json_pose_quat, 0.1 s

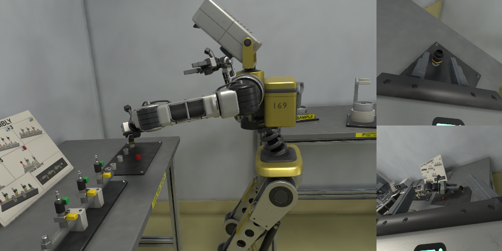R 352 -305 348, 77 63 -7, 58 -74 -34, 110. L 604 -84 74, 52 -65 -55, -78 -62 0, 42. Base. Camera -28 1153 472, 26 -93 -27, -96 -25 -7
{"right": {"position": [0.352, -0.305, 0.348], "rotation": [0.339, -0.721, -0.122, -0.592], "gripper": 0.110}, "left": {"position": [0.604, -0.084, 0.074], "rotation": [0.204, 0.793, -0.383, 0.429], "gripper": 0.042}, "base": [0.000, 0.000, 0.000]}

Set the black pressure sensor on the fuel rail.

{"right": {"position": [0.351, -0.305, 0.348]}, "left": {"position": [0.605, -0.083, 0.075], "rotation": [0.207, 0.791, -0.382, 0.431]}, "base": [0.000, 0.000, -0.001]}
